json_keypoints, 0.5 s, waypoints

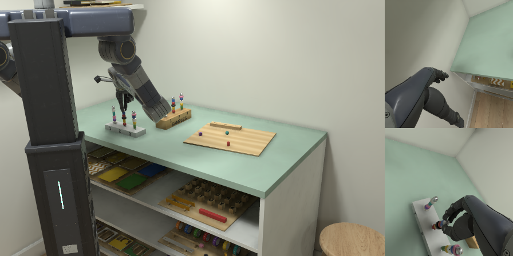R 525 -199 122, -1 0 -100, 98 -19 -1, 9, tips 15 33 124, 24 56 126, 6 58 125, -10 40 66, -22 39 59. L 495 182 246, 0 0 -100, -100 0 0, 96, tips 15 12 123, 21 -106 124, 4 -106 125, -13 -107 122, -28 -104 102. Base. Camera -1255 -245 683, 92 -15 -36, -17 -98 -2
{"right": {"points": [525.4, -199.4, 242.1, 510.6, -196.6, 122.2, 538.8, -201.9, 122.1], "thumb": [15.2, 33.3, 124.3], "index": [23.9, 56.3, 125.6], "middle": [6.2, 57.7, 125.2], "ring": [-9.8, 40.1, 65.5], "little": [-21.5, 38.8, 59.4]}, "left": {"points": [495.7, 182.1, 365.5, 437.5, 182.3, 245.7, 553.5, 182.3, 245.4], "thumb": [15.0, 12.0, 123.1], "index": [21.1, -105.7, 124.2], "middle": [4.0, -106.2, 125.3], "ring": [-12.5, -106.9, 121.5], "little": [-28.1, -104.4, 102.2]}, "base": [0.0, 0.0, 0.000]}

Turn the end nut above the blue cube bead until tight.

{"right": {"points": [525.3, -199.5, 242.0, 514.8, -197.4, 122.1, 534.4, -201.1, 122.0], "thumb": [16.2, 49.3, 119.2], "index": [21.8, 48.6, 122.7], "middle": [6.2, 51.0, 122.1], "ring": [-9.7, 40.0, 60.3], "little": [-20.0, 39.8, 54.2]}, "left": {"points": [495.8, 182.0, 365.6, 437.4, 182.2, 245.8, 553.4, 182.1, 245.4]}, "base": [0.0, -0.1, 0.000]}
